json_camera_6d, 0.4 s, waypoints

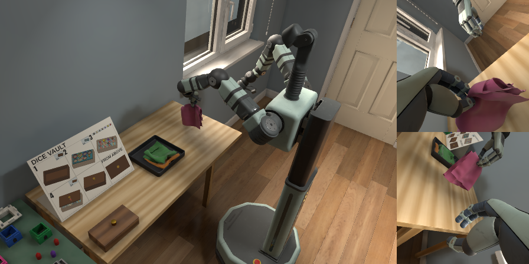R 190 -179 1980, -22 81 54, -92 1 -40, 27, tips 13 20 104, 20 59 105, 5 59 105, -8 34 55. L -28 -152 1817, -7 75 65, -41 58 -71, 0, tips 14 -32 104, 20 -45 105, 6 -45 105, -9 -36 47. Base. Camera 1194, 8 -78 -62
{"right": {"position": [0.190, -0.179, 1.980], "rotation": [0.327, 0.588, -0.739, -0.918, 0.013, -0.396], "gripper": 0.027, "thumb": [0.013, 0.020, 0.104], "index": [0.020, 0.059, 0.105], "middle": [0.005, 0.059, 0.105], "ring": [-0.008, 0.034, 0.055]}, "left": {"position": [-0.028, -0.152, 1.817], "rotation": [0.911, 0.314, -0.268, -0.407, 0.578, -0.707], "gripper": 0.000, "thumb": [0.014, -0.032, 0.104], "index": [0.020, -0.045, 0.105], "middle": [0.006, -0.045, 0.105], "ring": [-0.009, -0.036, 0.047]}, "base": [0.000, 0.000, 0.000]}

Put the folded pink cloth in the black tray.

{"right": {"position": [0.190, -0.179, 1.980], "rotation": [0.327, 0.589, -0.739, -0.918, 0.013, -0.396], "gripper": 0.027, "thumb": [0.013, 0.020, 0.104], "index": [0.020, 0.059, 0.105], "middle": [0.005, 0.059, 0.105], "ring": [-0.008, 0.034, 0.055]}, "left": {"position": [-0.119, -0.134, 1.739], "rotation": [0.994, 0.032, 0.105, 0.058, 0.666, -0.744], "gripper": 0.000, "thumb": [0.015, -0.046, 0.098], "index": [0.018, -0.037, 0.102], "middle": [0.005, -0.038, 0.101], "ring": [-0.009, -0.035, 0.048]}, "base": [0.000, 0.000, 0.000]}
